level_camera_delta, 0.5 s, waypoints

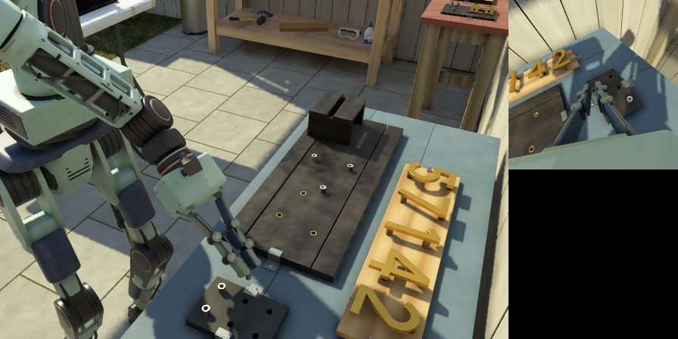R -16 557 499, 58 62 -53, -68 0 -74, 12. Base. Camera 633, 0 60 80, 100 0 0

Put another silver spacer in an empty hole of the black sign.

R582495682500459500488 B500500500
